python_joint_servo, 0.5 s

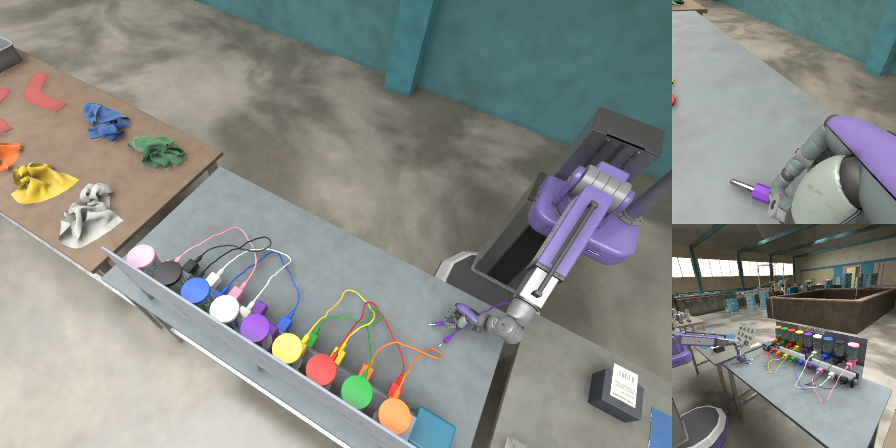R joints 6 69 90 -45 -80 159, 583 -209 33, 39 -37 -84, -76 -65 -7, 0, tips 17 43 117, 17 54 120, 6 35 83, -8 31 76, -17 31 67. Torso joints 704. Base. Camera 1222 -362 1309, -50 -26 -83, -54 84 6
arm.servo_j([0.099, 1.209, 0.090, -0.790, -1.388, 2.773])
arm.gripper.move(0.000)
arm.move_thumb(0.017, 0.043, 0.117)
arm.move_index(0.017, 0.054, 0.120)
arm.move_middle(0.006, 0.035, 0.083)
arm.move_ring(-0.008, 0.031, 0.076)
arm.move_little(-0.017, 0.031, 0.067)
torso.move(0.704)
base.move(0.000, 0.000, 0.000)

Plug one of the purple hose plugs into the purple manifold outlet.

arm.servo_j([0.115, 1.176, 0.103, -0.806, -1.360, 2.793])
arm.gripper.move(0.009)
arm.move_thumb(0.015, 0.028, 0.122)
arm.move_index(0.015, 0.067, 0.123)
arm.move_middle(0.006, 0.036, 0.087)
arm.move_ring(-0.008, 0.032, 0.078)
arm.move_little(-0.018, 0.032, 0.071)
